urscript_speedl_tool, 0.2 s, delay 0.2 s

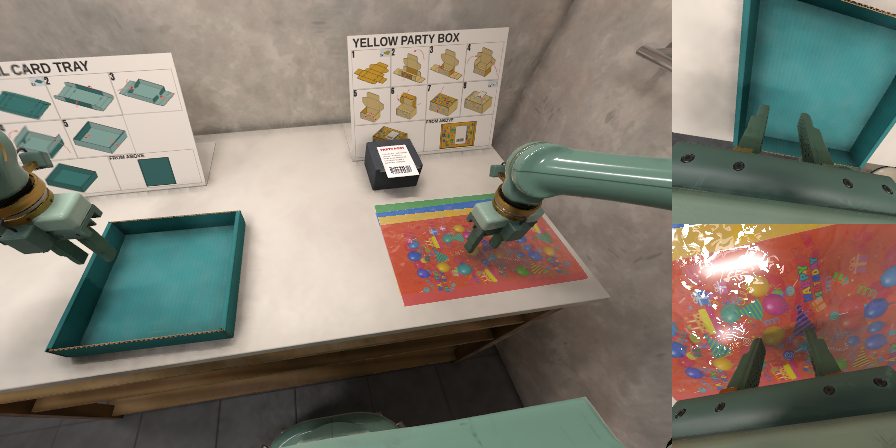R 314 486 312, 2 100 -1, 98 -1 20, 48. L -402 386 228, 0 100 0, 99 0 12, 35. Base. Head -8 53. Camera 1293, 0 80 60, 100 0 0

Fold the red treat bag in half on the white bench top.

speedl(in_tool([0.002, -0.002, 0.016, 0.00, 0.00, 0.00]), a=5) # right
rq_move(144) # right
speedl(in_tool([0.000, 0.000, 0.000, 0.00, 0.00, 0.00]), a=5) # left
rq_move(173) # left
set_base([0.000, 0.000, 0.00])
set_head([0.00, 0.00])
